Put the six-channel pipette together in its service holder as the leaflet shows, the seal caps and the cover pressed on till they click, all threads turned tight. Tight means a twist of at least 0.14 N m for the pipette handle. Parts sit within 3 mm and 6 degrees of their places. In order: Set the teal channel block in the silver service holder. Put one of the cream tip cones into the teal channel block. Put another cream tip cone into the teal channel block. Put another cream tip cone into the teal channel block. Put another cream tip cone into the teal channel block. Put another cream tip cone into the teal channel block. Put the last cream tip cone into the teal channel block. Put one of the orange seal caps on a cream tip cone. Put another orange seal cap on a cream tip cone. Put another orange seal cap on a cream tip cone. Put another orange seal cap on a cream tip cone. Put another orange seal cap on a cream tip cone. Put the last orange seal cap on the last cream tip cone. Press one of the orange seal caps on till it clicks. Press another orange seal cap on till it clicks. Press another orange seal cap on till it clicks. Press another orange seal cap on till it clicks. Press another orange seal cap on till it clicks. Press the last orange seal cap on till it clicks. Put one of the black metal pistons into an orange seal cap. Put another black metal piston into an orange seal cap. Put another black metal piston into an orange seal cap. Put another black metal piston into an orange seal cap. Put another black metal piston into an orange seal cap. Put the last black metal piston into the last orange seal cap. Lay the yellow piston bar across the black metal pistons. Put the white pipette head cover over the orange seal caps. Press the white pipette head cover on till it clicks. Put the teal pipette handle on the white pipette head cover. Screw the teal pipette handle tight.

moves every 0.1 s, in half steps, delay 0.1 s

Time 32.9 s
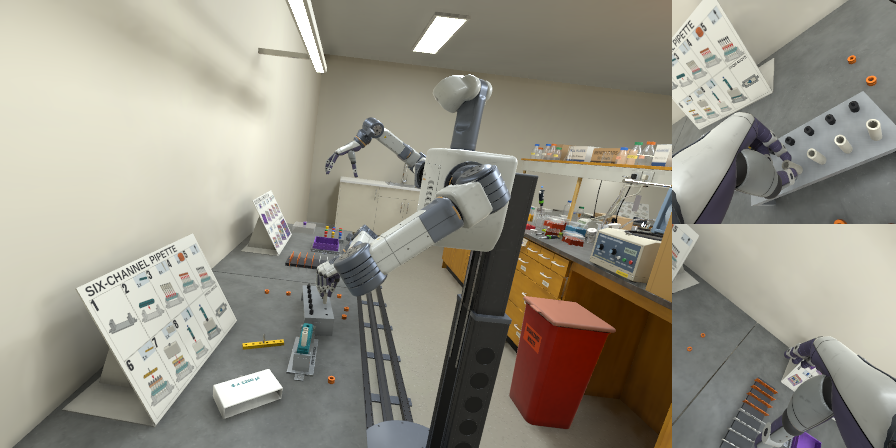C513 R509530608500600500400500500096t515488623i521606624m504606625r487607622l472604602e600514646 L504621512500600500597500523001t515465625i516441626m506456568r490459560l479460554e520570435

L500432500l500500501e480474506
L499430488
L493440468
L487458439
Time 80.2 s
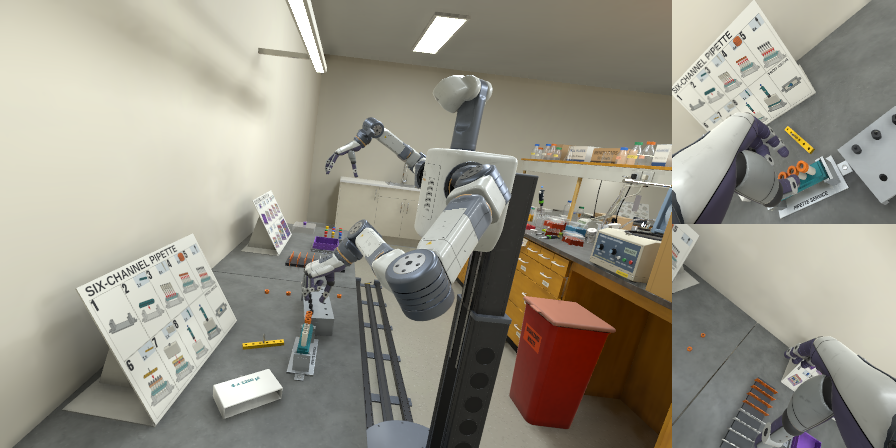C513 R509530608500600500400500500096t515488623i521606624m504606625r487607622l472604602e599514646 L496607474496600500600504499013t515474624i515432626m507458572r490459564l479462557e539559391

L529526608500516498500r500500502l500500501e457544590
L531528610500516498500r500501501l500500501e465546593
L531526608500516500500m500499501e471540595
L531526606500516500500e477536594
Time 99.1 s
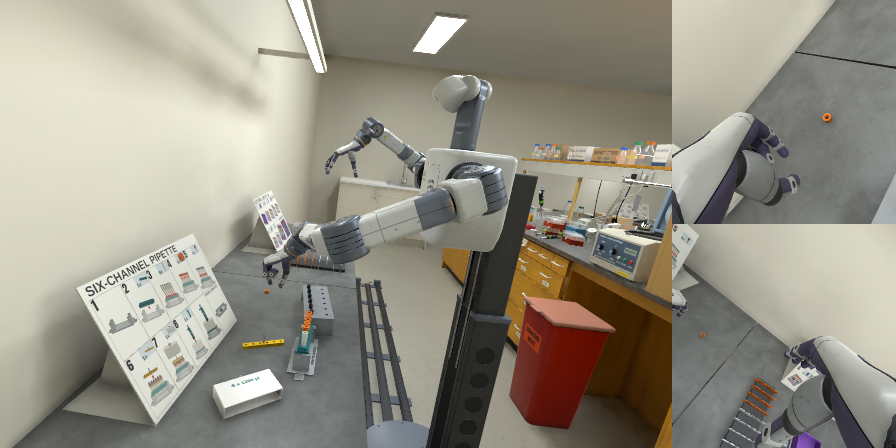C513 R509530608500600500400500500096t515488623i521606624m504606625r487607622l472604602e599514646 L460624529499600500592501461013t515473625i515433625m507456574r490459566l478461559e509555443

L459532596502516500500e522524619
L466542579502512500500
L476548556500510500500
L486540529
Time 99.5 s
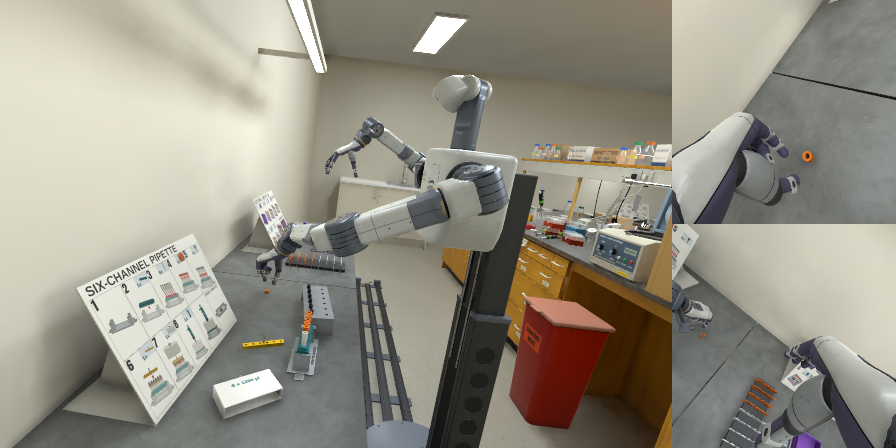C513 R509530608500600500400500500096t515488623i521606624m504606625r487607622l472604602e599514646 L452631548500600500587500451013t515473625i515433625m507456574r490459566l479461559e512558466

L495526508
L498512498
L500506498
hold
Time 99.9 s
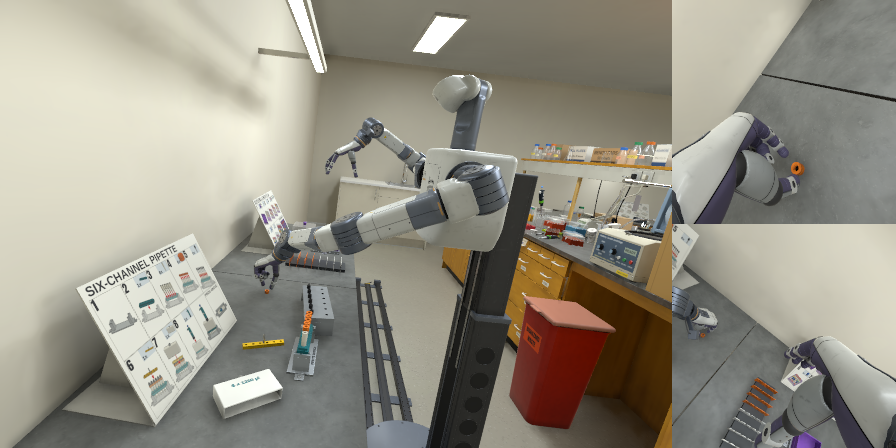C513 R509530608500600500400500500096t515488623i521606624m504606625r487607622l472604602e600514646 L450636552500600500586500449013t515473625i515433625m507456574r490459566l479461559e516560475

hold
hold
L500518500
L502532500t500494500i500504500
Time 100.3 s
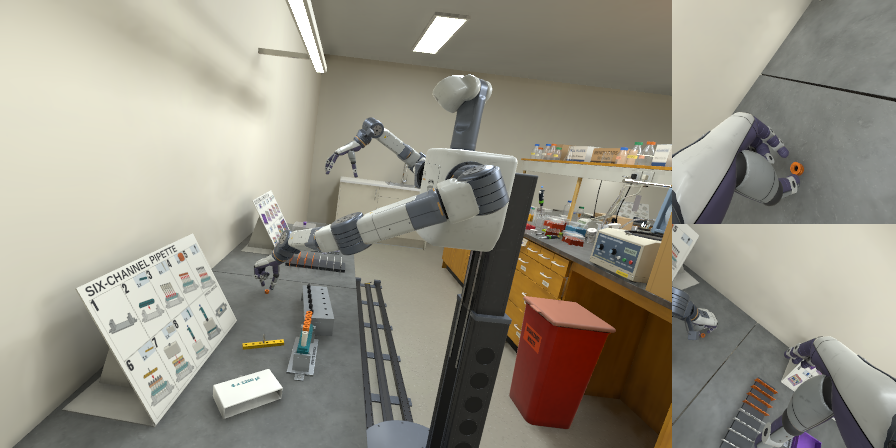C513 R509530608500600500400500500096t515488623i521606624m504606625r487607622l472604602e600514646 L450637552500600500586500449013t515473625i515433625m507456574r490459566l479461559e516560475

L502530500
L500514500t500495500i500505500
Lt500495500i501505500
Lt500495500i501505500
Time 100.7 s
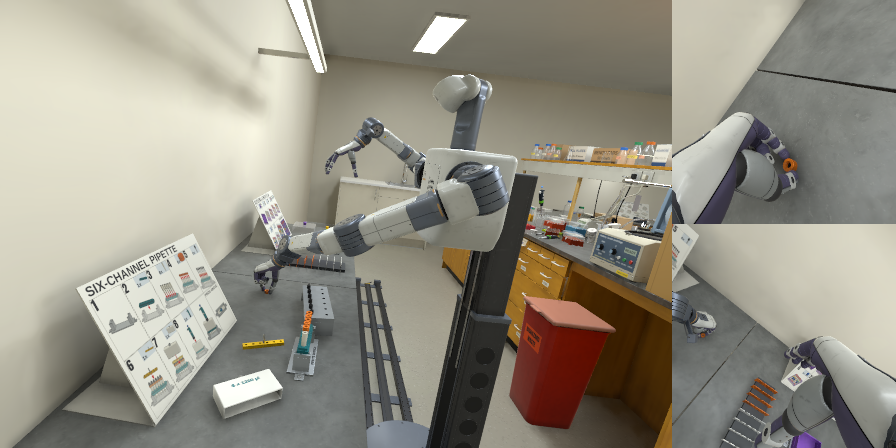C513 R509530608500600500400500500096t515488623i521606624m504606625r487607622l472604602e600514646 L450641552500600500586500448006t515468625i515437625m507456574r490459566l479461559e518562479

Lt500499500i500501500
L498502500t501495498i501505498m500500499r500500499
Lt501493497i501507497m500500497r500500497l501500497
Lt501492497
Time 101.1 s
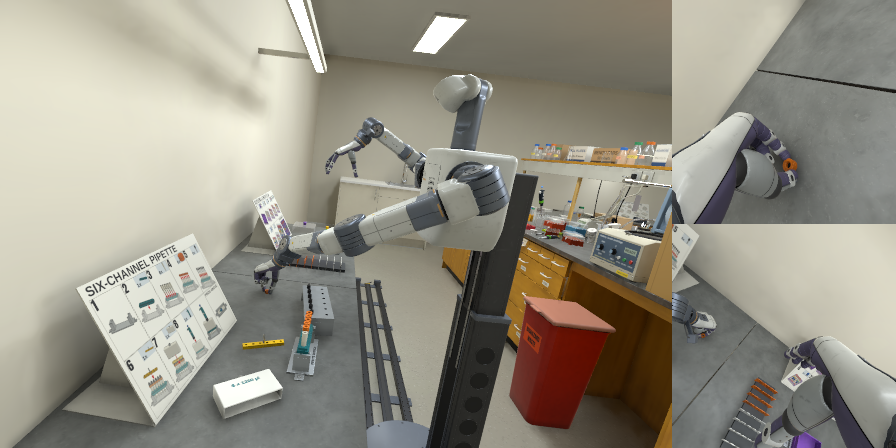C513 R509530608500600500400500500096t515488623i521606624m504606625r487607622l472604602e600514646 L450641552500600500586500449004t515467625i516439626m506456574r490459565l479461559e518562479

Lt501491498i501507499m500500497r500500497
L500498500m500500497r500500497l500500498
L500492500i501507498m500500497l500500498
L503480490t501493498m500500497r500500497l500499498
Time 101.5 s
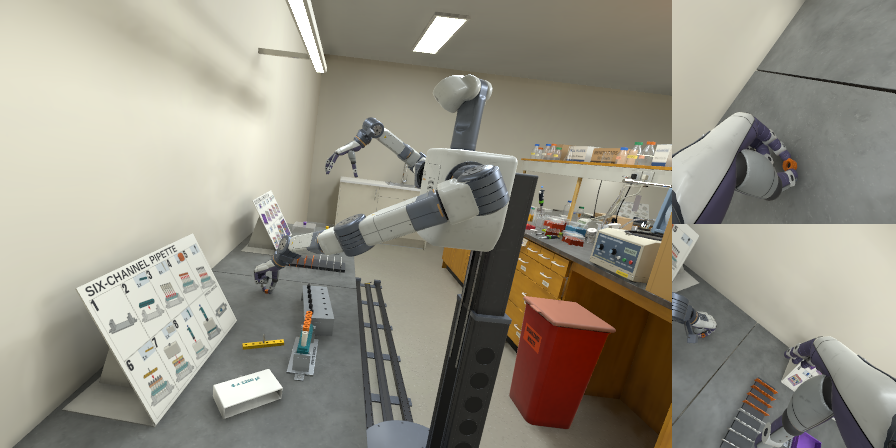C513 R509530608500600500400500500096t515488623i521606624m504606625r487607622l472604602e600514646 L450641552500600500586500449003t515466624i516439626m507456570r490459562l479461556e518561479

L510462469500496502500
L521454440500490502500m500500497r500499498l500499498
L531458415502486500500e472494370
L538466401502484500500e483496369
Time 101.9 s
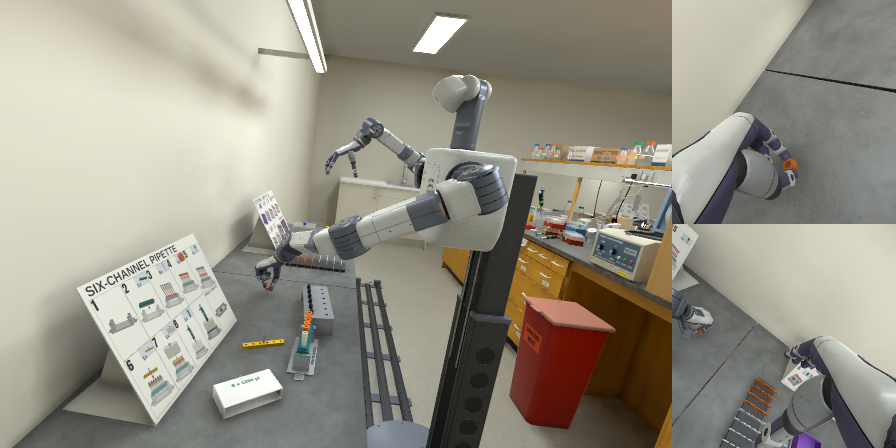C513 R509530608500600500400500500096t515488623i521606624m504606625r487607622l472604602e600514646 L453634544499600500588501452003t515466625i516439625m507456566r490459558l479460553e512561459

L540470394500484500500t500492498r499499499l500499499e494496374
L540470394500484500500e505496381
L540468394500484500500
L540468394500484500500
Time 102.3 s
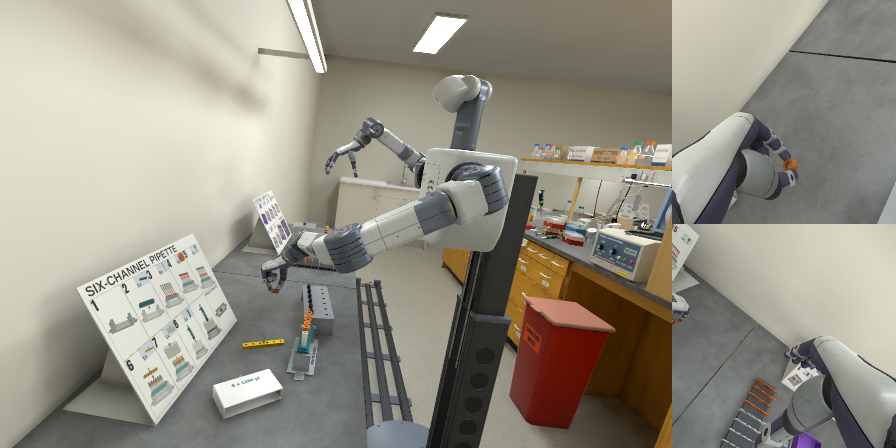C513 R509530608500600500400500500096t515488623i521606624m504606625r487607622l472604602e600514646 L460629526498600501592502461003t515466625i516439625m507456565r490458558l478459552e512560440

L540470394500484498500
L540472394500484498500e528484403
L540470394498484500500e533478405
L538470395498484500500e539478407
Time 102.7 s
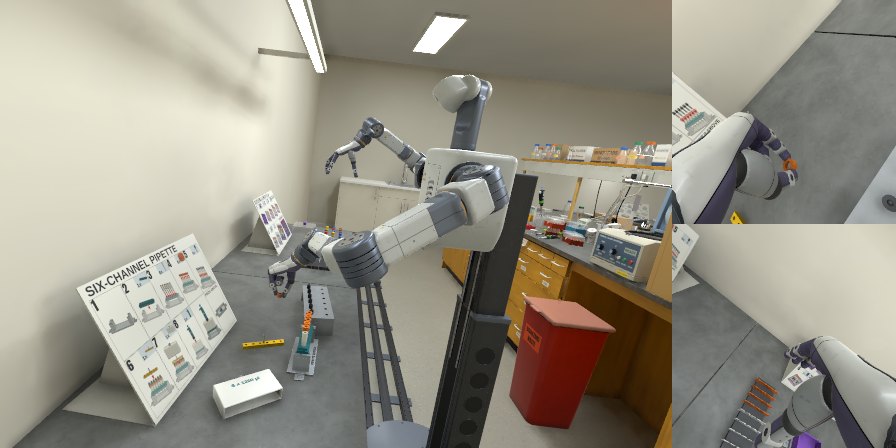C513 R509530608500600500400500500096t515488623i521606624m504606625r487607622l472604602e600514646 L469622505498600501596502472003t515466625i516439625m507456565r490458557l478459552e518559418

L540470394500482500500e545478410
L540470394500482500500e551474410
L540470394500484500500e555470415
L538472397500484500500e560466419
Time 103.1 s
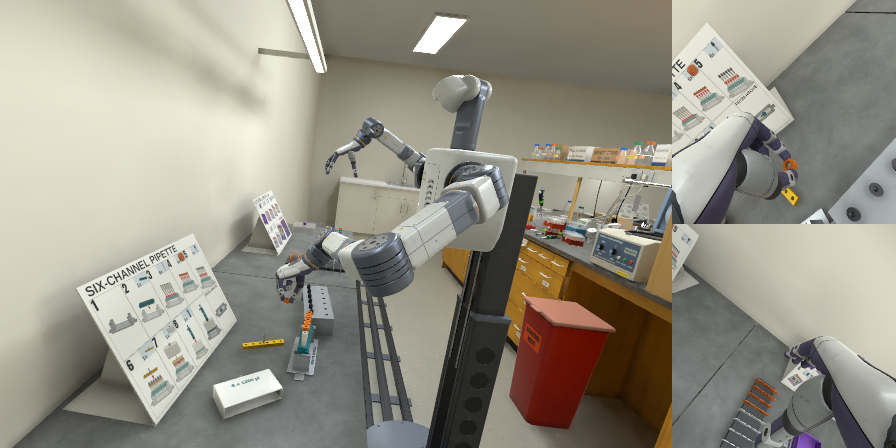C513 R509530608500600500400500500096t515488623i521606624m504606625r487607622l472604602e600514646 L478615481496600501599504485003t515466625i516439625m507456565r490458557l478459552e530552395

L540470394500484500500
L540470394500484500500
L540470396500484500500
L534482403498484500500
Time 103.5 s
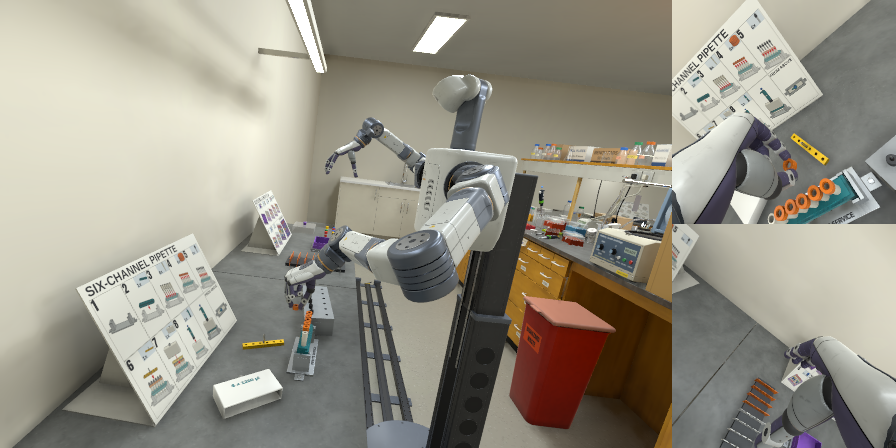C513 R509530608500600500400500500096t515488623i521606624m504606625r487607622l472604602e600514646 L485610462496600501600504495003t515466625i516439625m507456565r490458557l478459552e541547383

L531504417498486500500
L521524442500490500500
L511540467
L503538488
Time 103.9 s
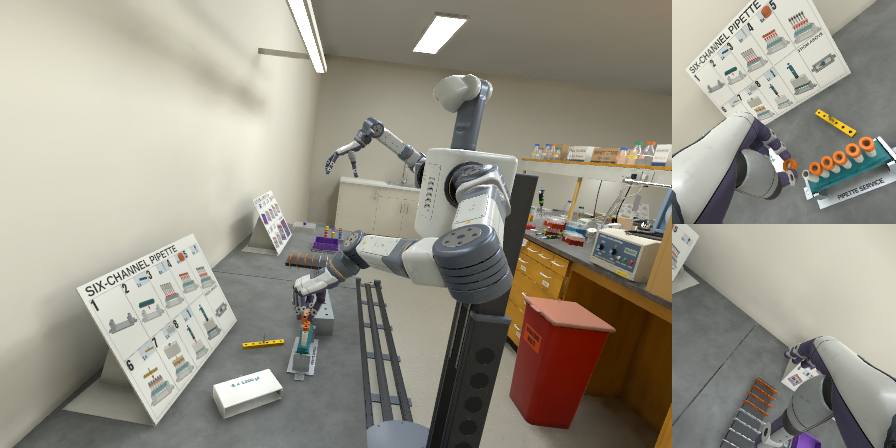C513 R509530608500600500400500500096t515488623i521606624m504606625r487607622l472604602e600514646 L492610444495600500600505505003t515466625i516439625m507456565r490458557l478459552e556541373

L502524496
hold
L500500500
hold
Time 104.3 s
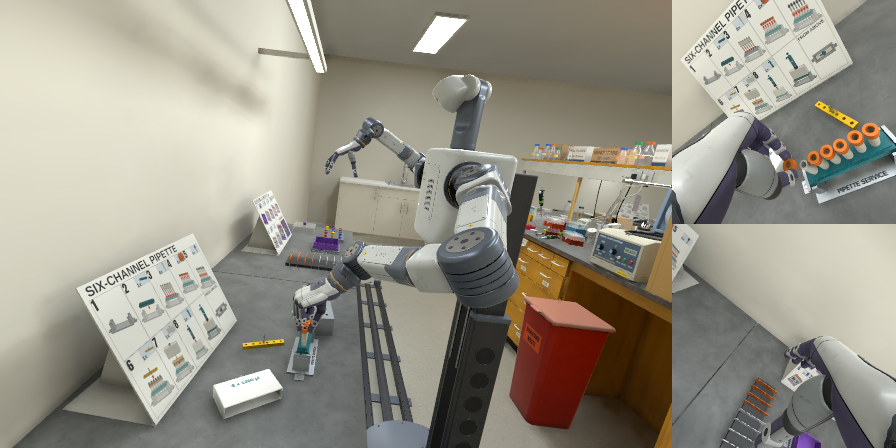C513 R509530608500600500400500500096t515488623i521606624m504606625r487607622l472604602e600514646 L492614443496600500600504505003t515466625i516439625m507456565r490458557l478459552e556542374

L500500504
L499502514500500498500e484500505
L500502524t502492498m500499499
L499506518
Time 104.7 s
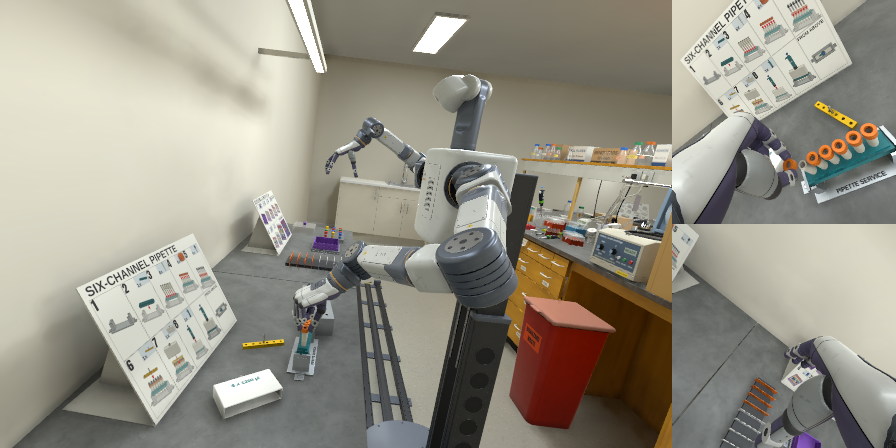C513 R509530608500600500400500500096t515488623i521606624m504606625r487607622l472604602e600514646 L492614444496600500600504505003t515466625i516439625m507456565r490458557l478459552e555542374

L503512508
L502514500
L500510500
L498508500
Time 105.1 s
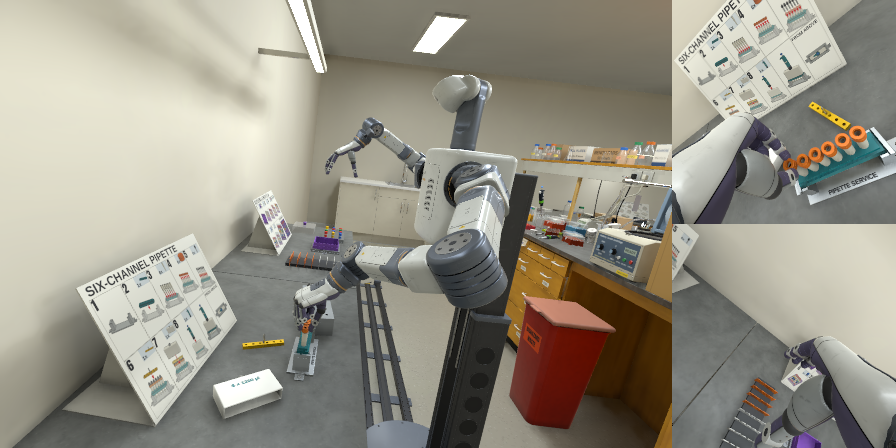C513 R509530608500600500400500500096t515488623i521606624m504606625r487607622l472604602e600514646 L492616447497600500600504505004t516466625i516439625m507455564r490458557l478459552e553544376

L500508500
hold
hold
L500500500
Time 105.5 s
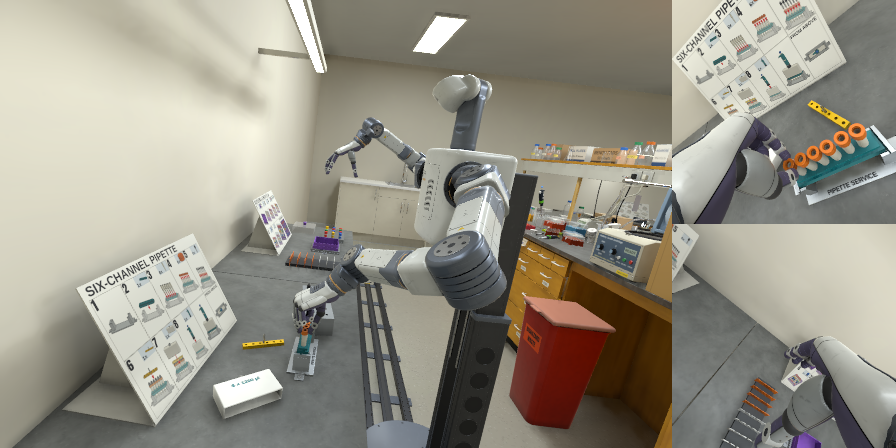C513 R509530608500600500400500500096t515488623i521606624m504606625r487607622l472604602e600514646 L492618447496600500600504505004t516466625i516439625m507455564r490458557l478459552e553545376

hold
hold
Lt500495499i501505499
L500498500t500498500i500501500
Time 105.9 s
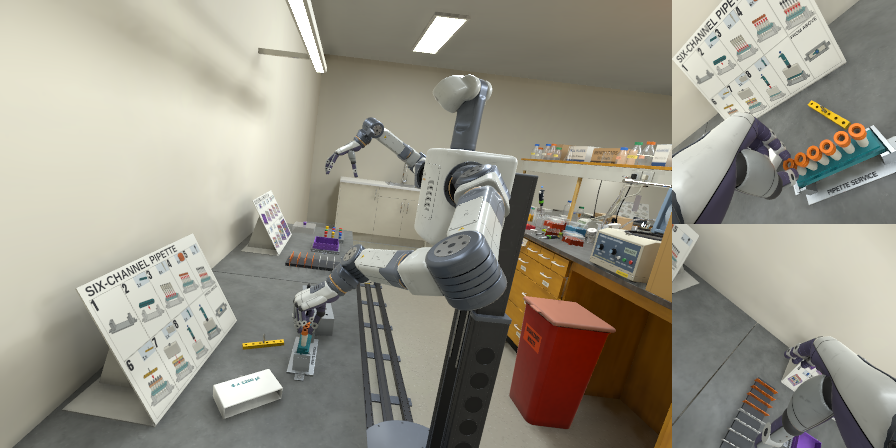C513 R509530608500600500400500500096t515488623i521606624m504606625r487607622l472604602e600514646 L492618447496600500600504505004t516466625i516439625m507455564r490458557l478459552e553545376

Lt500501500i500499500
L500496500t500503500i499497500
L500484500t500507500i500495500m500500501
L500472500t500519499i500483499m500501505r500500502l501502503
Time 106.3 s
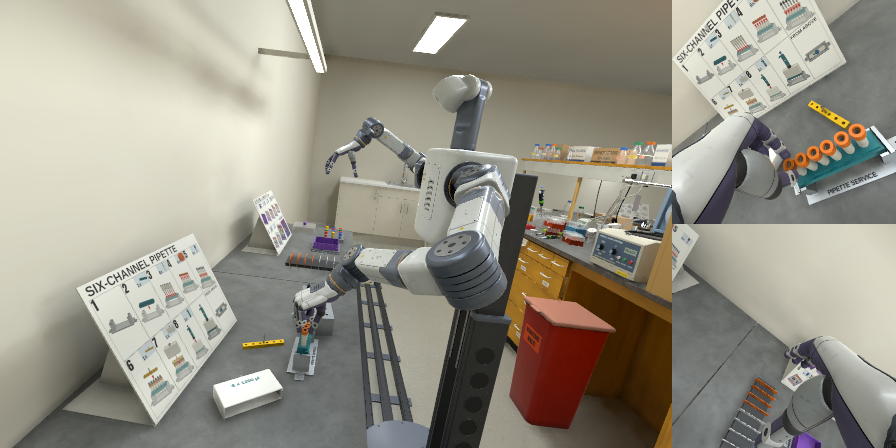C513 R509530608500600500400500500096t515488623i521606624m504606625r487607622l472604602e600514646 L492617447496600500600504505006t516468625i516437626m507455564r490458557l478459552e553544376

L508478505500504502500t500527500i500474500m500500504r501503504
L517490509500510504500i499480500m499500506r500501506l501502504
L523504514500514506500t499511500m499501505l501502503
L521512512498512506500t499503499m500501505r500499503l500500502
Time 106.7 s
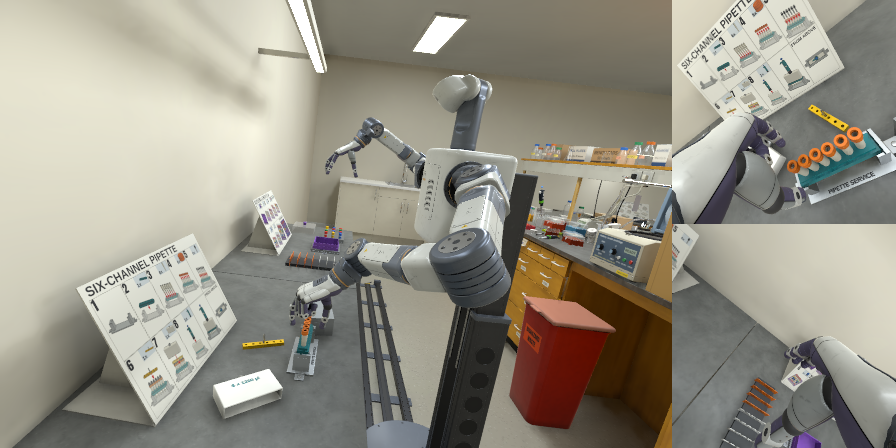C513 R509530608500600500400500500096t515488623i521606624m504606625r487607622l472604602e600514646 L494613448494600500600506501046t516494625i515412626m506456571r490460562l479461556e555543374

L515512509500508504500r500500502l500500502
L506504504r500500502
Ll500500502
L500500500
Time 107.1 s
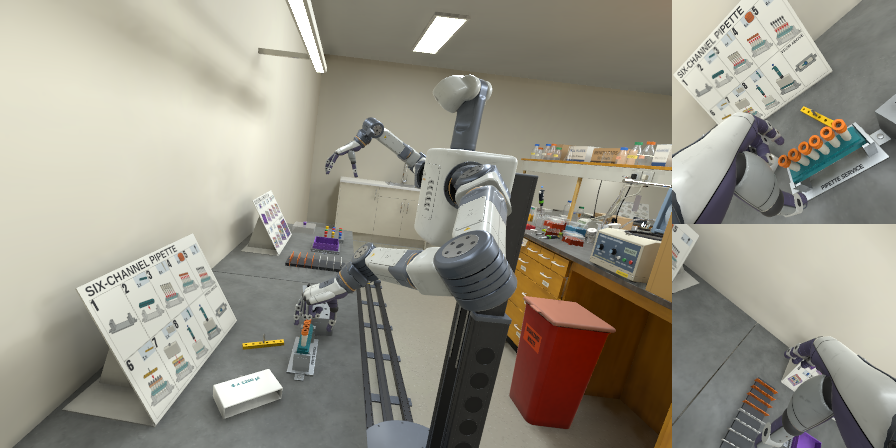C513 R509530608500600500400500500096t515488623i521606624m504606625r487607622l472604602e600514646 L497615450492600500600508496047t515495624i515411626m506456574r490459565l479462558e556544374

hold
L500508500
L500524498498500500500
L500536498
L498538500
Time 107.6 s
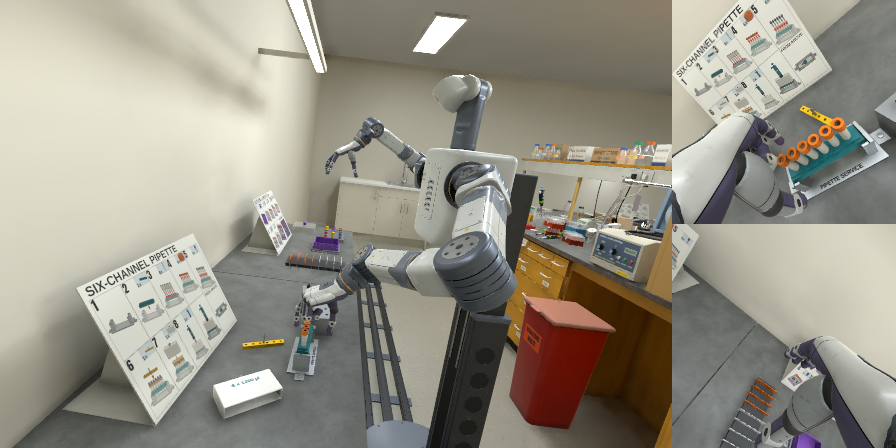C513 R509530608500600500400500500096t515488623i521606624m504606625r487607622l472604602e600514646 L497617449492600500600508496047t515495624i515411626m506456574r490459566l478461560e555545375

L498530500
L500520500
L500514500
L502518500
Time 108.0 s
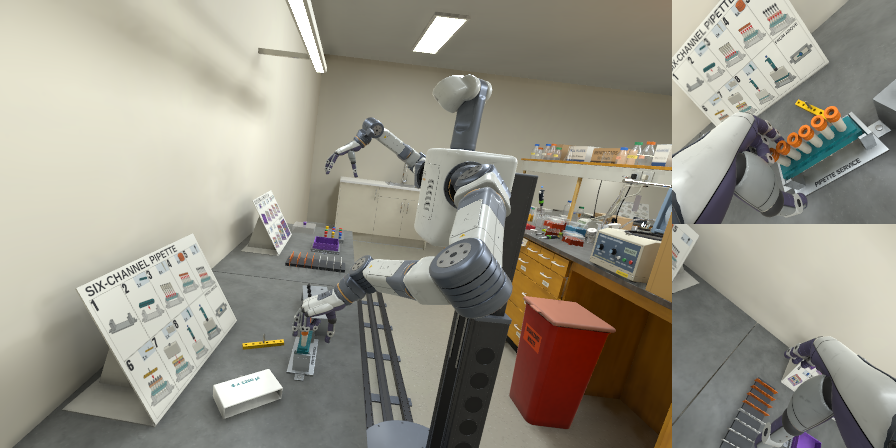C513 R509530608500600500400500500096t515488623i521606624m504606625r487607622l472604602e600514646 L496623449492600500600508496047t515495624i515411626m506456574r490459566l478461560e555548376

L502524498e496504502
L502532496
L504534494
L506532494
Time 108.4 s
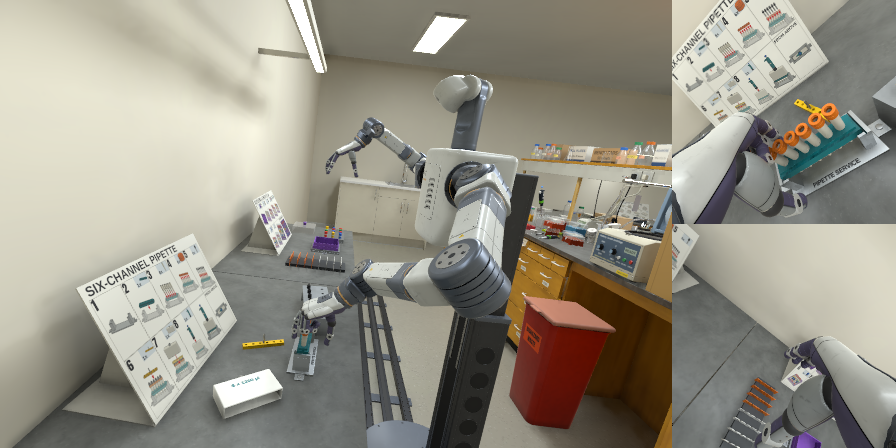C513 R509530608500600500400500500096t515488623i521606624m504606625r487607622l472604602e600514646 L496625450490599500599510496047t515495624i515411626m507456572r490459566l478461560e554548376

L506532494m499500503
Lm499500504
Lm499500505
L508530495m500501506
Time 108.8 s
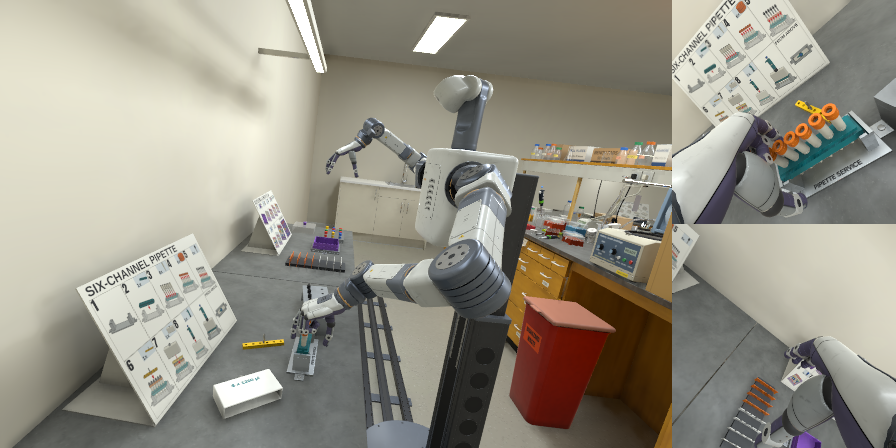C513 R509530608500600500400500500096t515488623i521606624m504606625r487607622l472604602e600514646 L495625449489599499599511496047t515495624i515411626m506456571r490459566l478461560e554549376

L508512497m500501507
L506488500m500500506
L503484516m500500505
L501488532
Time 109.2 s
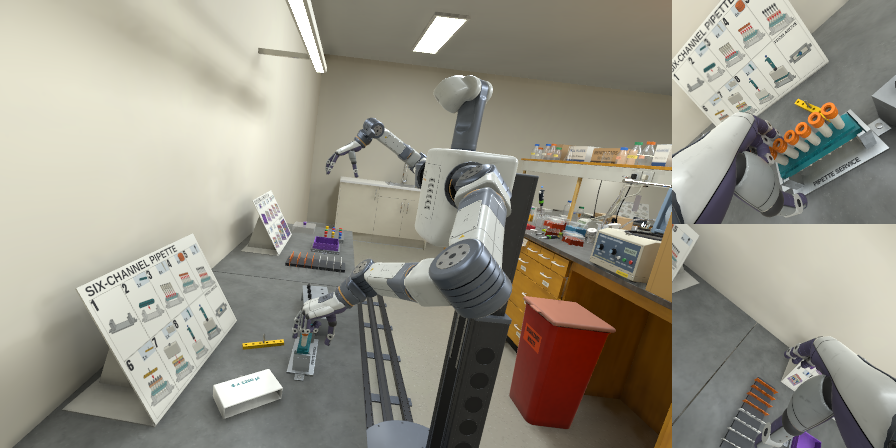C513 R509530608500600500400500500096t515488623i521606624m504606625r487607622l472604602e599514646 L496624449491600499600509496047t515495624i515411626m506457577r490459566l478461560e554548376

L503498532m500500498
L501504516
L500510502m500500497
L500516498
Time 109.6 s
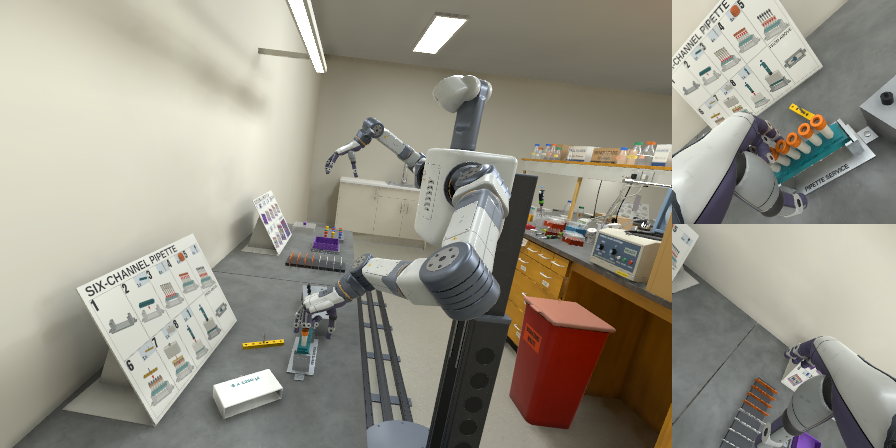C513 R509530608500600500400500500096t515488623i521606624m504606625r487607622l472604602e599514646 L497623454492600500600508496047t515495624i515411626m506457575r490459566l478461560e552551378

L500520498
L502524498
L504530496
L504536494m500500503
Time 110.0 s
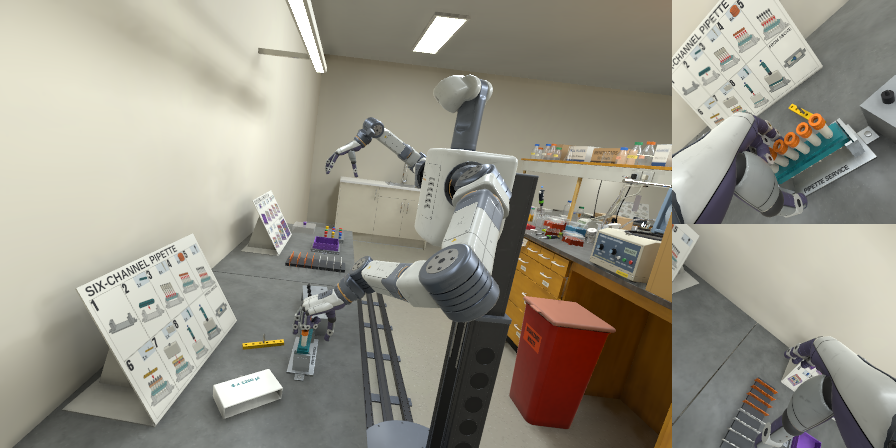C513 R509529608500600500400500500096t515488623i521606624m504606625r487607622l472604602e600514646 L496625454490600500599510496047t515495624i515411626m506457572r490459566l478461560e552551379

L504536494e496506504
L506536494m500499504
Lm500499505
L508536495501500492500
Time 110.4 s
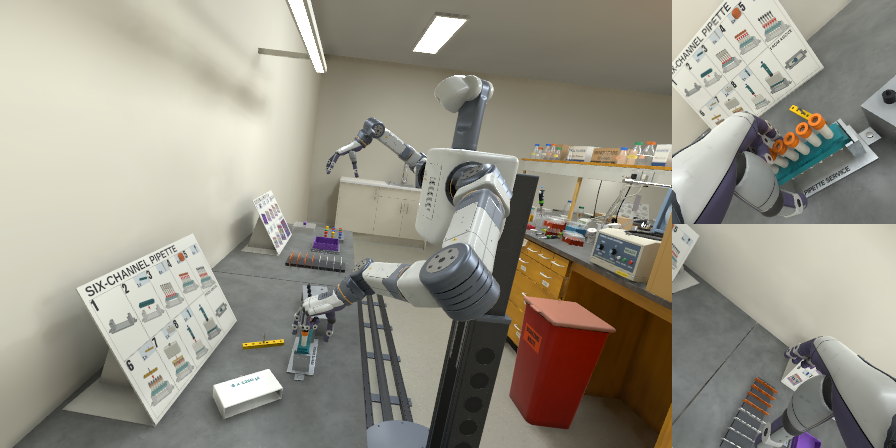C513 R510530608500600500400500500096t515488623i521606624m504606625r487607622l472604602e600514646 L496625454488599499599512496047t515495624i515411626m506457571r490459566l478461560e552551379

hold
Lm500499506
L506526496
L506500498m500499506
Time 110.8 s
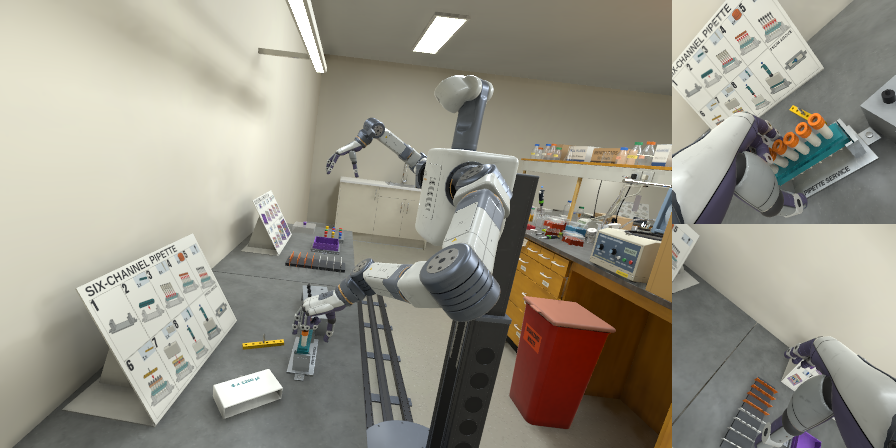C513 R510530608500600500400500500096t515488623i521606624m504606625r487607622l472604602e600514646 L496625454488599499599512495047t515495624i515411626m506456571r490459566l478461560e552551379

L504484506m500500506
L502486524m500500505
L501492534m500501500
L502502524m500501497
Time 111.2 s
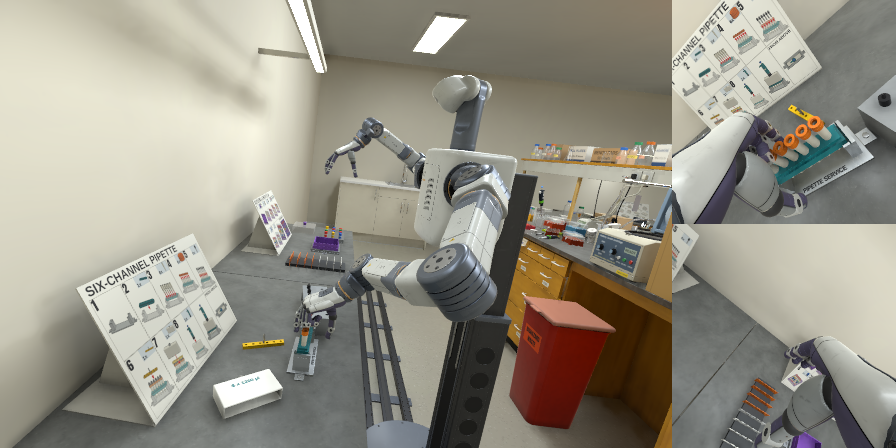C513 R508530608500600500400500500096t515488623i521606624m504606625r487607622l472604602e599514646 L497623457492600500600508496047t515495624i515411626m506456578r490459566l478461560e550552380

L501508508
L500514500
L500518498
L502520496
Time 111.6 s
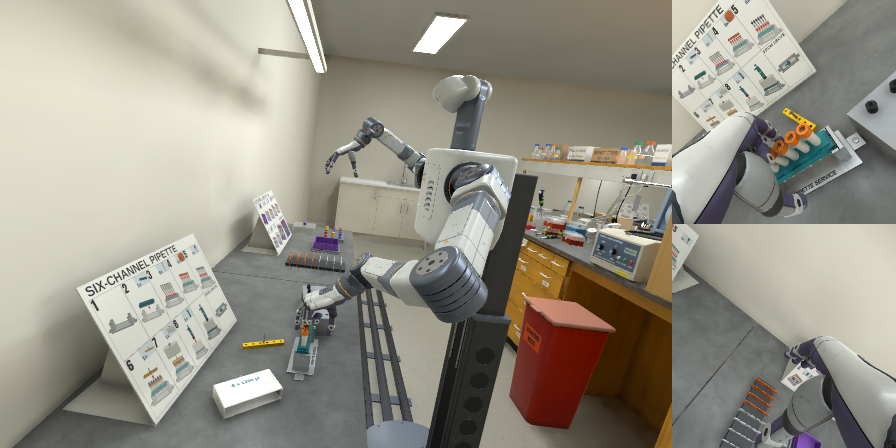C513 R509530608500600500400500500096t515488623i521606624m504606625r487607622l472604602e599514646 L497624459491600500600509496047t515495624i515411626m506457574r490459566l478461560e549554381

L502526496
L504534494e498506504
L504536494
L506536494m499500503
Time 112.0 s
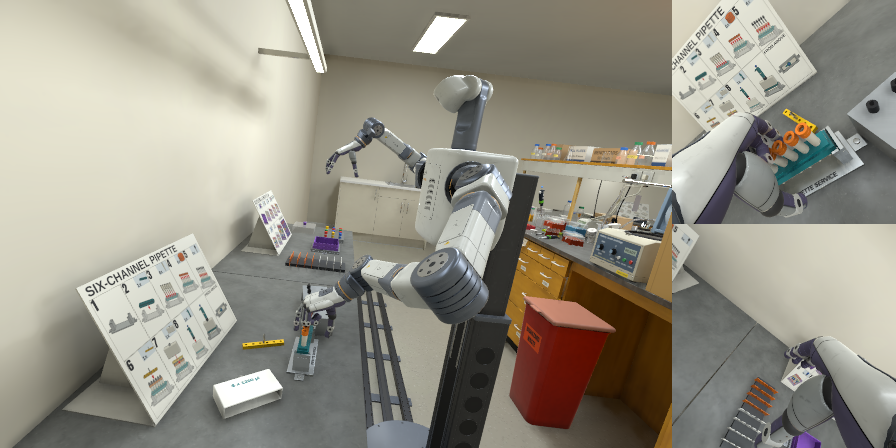C513 R509529608500600500400500500096t515488623i521606624m504606625r487607622l472604602e600514646 L496625459489599500599511496047t515495624i515411626m507457572r490459566l478461560e549554382

hold
Lm499499504
Lm500499505
L508532495
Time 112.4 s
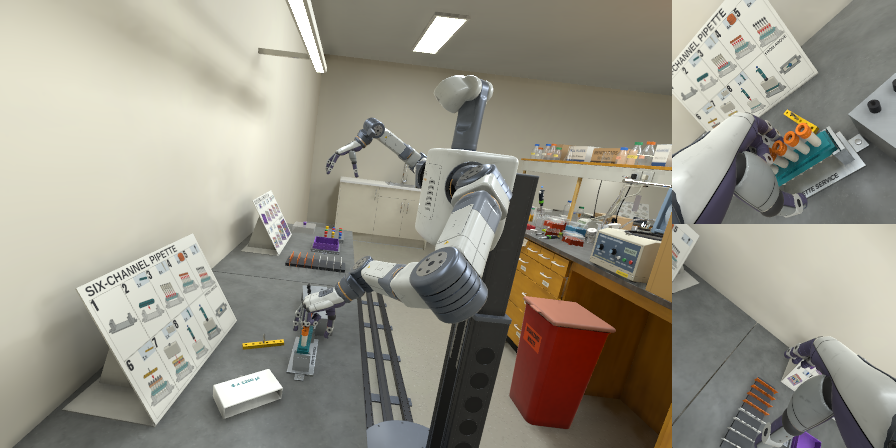C513 R510530608500600500400500500096t515488623i521606624m504606625r487607622l472604602e600514646 L496625459488599500599512496047t515495624i515411626m506456571r490459566l478461560e549554382

L508512497
L506488500m500500506
L503484514m500501505
L503488532m500501503
